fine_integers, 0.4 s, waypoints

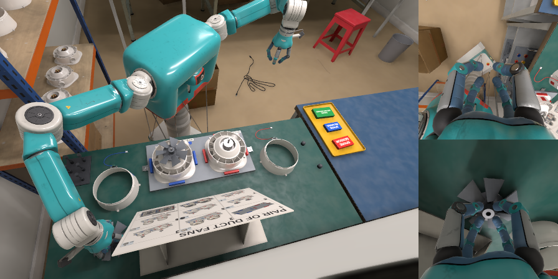R 306 -693 27, 1 0 -100, -60 80 -1, 27, tips 0 -20 123, 20 0 123, 0 20 123, -20 0 123. L 400 270 180, 1 -1 -100, 99 16 0, 27, tips 0 20 123, 21 0 123, 0 -20 123, -20 0 123. Base. Camera 576 -609 764, -26 48 -84, 83 56 6
30581,-69341,2712,-9917,29767,-86,2694,0,-2015,12278,2026,0,12273,0,2019,12264,-2032,0,12280,40014,27003,18031,20289,23858,-41,2735,0,2029,12329,2063,0,12304,0,-2046,12316,-2013,0,12318,0,0,0

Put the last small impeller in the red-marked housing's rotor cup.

30582,-69289,2439,-9954,29786,21,338,0,-1187,12346,1309,0,12331,0,1199,12355,-1186,0,12346,40041,26956,18044,20293,23861,-38,2741,0,2081,12306,2114,0,12312,0,-2110,12317,-2121,0,12290,-23,-3,-1
